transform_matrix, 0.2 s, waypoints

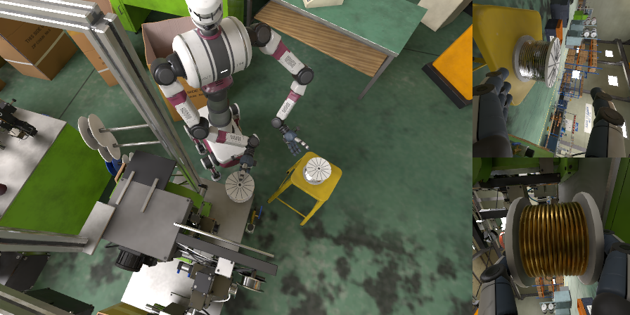R 530 -102 885, 72 -69 -3, -3 2 -100, 98, tips 0 -54 148, 23 62 146, 0 62 146, -23 61 146. L 505 347 784, 93 24 -28, 27 7 96, 126, tips 0 73 145, 23 -72 147, 0 -72 147, -23 -72 147. Camera 857 -296 2112, -35 17 -92, 46 89 -1
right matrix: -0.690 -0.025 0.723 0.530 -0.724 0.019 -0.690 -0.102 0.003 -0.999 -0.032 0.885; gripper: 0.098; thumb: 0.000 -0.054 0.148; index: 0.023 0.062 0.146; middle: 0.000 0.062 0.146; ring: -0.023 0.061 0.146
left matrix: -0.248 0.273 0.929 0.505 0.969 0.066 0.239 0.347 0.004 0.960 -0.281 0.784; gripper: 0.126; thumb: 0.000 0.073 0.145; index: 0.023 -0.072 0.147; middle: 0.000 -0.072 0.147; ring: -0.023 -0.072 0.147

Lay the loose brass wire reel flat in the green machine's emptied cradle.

right matrix: -0.611 0.008 0.792 0.564 -0.792 -0.011 -0.610 -0.094 0.003 -1.000 0.013 0.923; gripper: 0.083; thumb: 0.000 -0.034 0.148; index: 0.023 0.039 0.147; middle: 0.000 0.039 0.147; ring: -0.023 0.040 0.147
left matrix: -0.248 0.273 0.930 0.504 0.969 0.066 0.239 0.347 0.004 0.960 -0.280 0.784; thumb: 0.000 0.074 0.145; index: 0.023 -0.071 0.147
